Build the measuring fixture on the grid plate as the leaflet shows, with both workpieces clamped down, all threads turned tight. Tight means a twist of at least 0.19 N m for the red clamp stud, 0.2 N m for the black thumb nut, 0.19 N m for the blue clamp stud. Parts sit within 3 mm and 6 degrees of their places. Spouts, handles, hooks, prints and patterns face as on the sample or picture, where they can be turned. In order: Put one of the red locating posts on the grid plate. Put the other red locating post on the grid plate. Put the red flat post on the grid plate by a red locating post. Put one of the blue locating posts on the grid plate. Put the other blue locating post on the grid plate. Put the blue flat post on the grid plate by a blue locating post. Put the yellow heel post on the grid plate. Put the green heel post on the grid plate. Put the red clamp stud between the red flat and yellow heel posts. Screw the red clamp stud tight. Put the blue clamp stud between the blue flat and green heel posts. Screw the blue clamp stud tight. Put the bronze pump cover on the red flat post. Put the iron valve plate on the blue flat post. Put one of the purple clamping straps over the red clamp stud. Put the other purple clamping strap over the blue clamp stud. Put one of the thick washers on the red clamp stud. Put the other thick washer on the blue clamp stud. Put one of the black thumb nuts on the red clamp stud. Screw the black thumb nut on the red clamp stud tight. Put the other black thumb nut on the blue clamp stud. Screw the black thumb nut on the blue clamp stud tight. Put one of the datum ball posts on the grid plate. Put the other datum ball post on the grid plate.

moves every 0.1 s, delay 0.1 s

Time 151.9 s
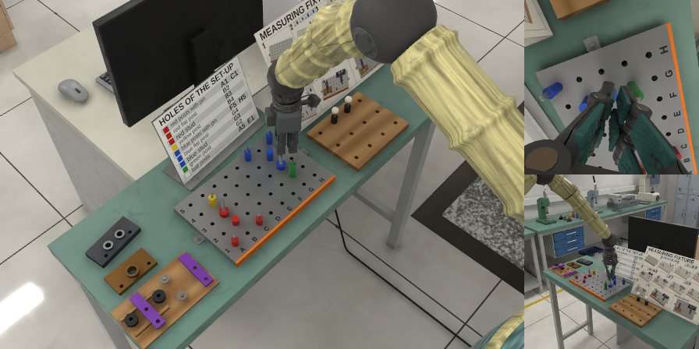C553 R500779484500600500506500400006e534632412

R499502497500523500500
hold
hold
R500502499500501499514
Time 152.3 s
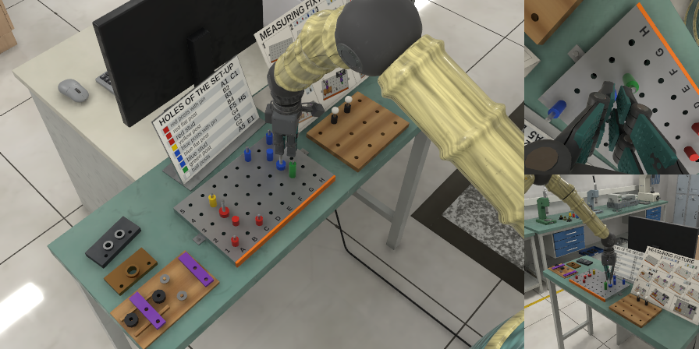C553 R500779483500600501478500402006e528633408

hold
hold
hold
R500499501500496500500
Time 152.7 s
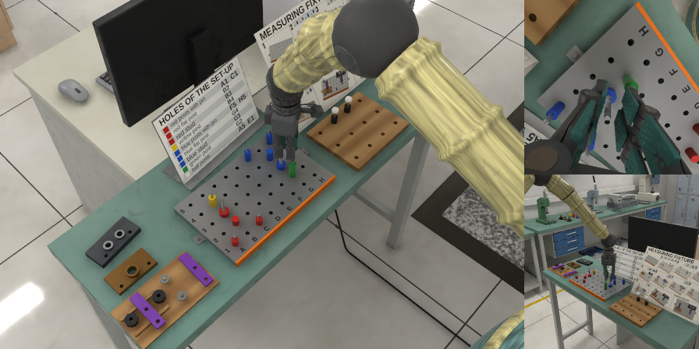C553 R500780483501600500478501402020e528633407

R499499503500476500500
R499499505500454500500
R499499506500443500500e531495527
R497499506500442501500e532498528
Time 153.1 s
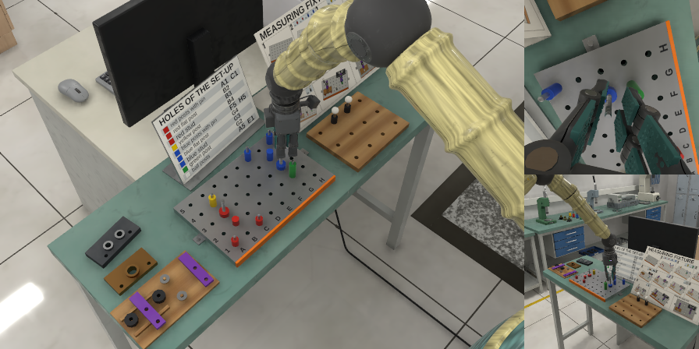C553 R500780485501600501525500403020e532632411

R496499505500443501500e529501525
R494500503500442500500e527503523
R493499502500441500500
R494499502500442500500
